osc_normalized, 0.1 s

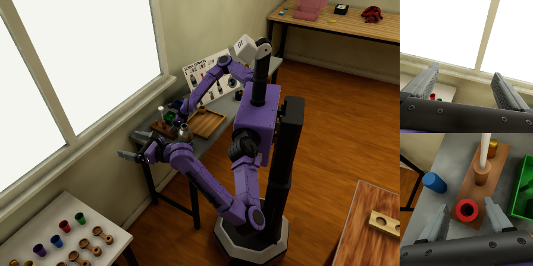R 567 -144 76, 55 12 -83, 20 -98 -1, 62. L 445 456 541, 99 -12 -7, -12 -99 -2, 94. Base. Camera -34 1070 1253, 24 -69 -68, -96 -29 -5

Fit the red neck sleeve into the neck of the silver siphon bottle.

[0.000, 0.001, -0.003, 0.000, 0.000, 0.000, -0.32, 0.000, 0.000, 0.000, 0.000, 0.000, 0.000, -1.00, 0.000, 0.000, 0.000]
